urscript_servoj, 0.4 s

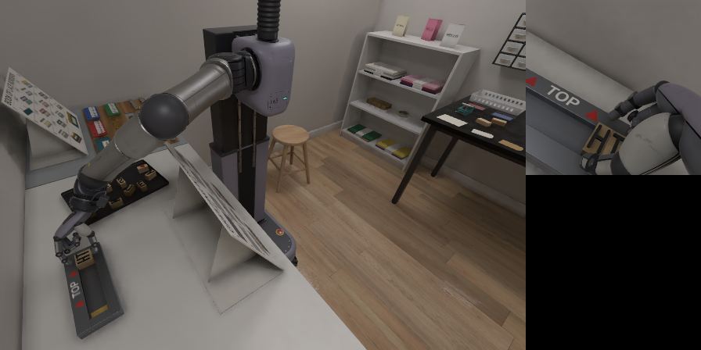R joints 94 53 -53 91 -37 59 104, 158 -654 846, 47 0 -88, 0 -100 0, 27, tips 13 12 104, 13 68 105, 5 37 55, -8 35 49. Torso joints 819. Base. Camera 705 -528 1416, -60 49 -63, 61 79 4
servoj([1.6341, 0.9174, -0.9212, 1.5854, -0.6463, 1.0367, 1.8169])
rq_move(168)
set_thumb([0.013, 0.012, 0.104])
set_index([0.013, 0.068, 0.105])
set_middle([0.005, 0.037, 0.055])
set_ring([-0.008, 0.035, 0.049])
set_torso([0.819])
set_base([0.000, 0.000, 0.0000])

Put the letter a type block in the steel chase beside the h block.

servoj([1.6394, 0.9573, -1.0464, 1.7115, -0.7358, 1.2933, 1.7109])
rq_move(162)
set_thumb([0.013, 0.011, 0.104])
set_index([0.013, 0.069, 0.105])
set_middle([0.005, 0.037, 0.061])
set_ring([-0.008, 0.034, 0.054])
set_base([0.000, 0.000, 0.0001])
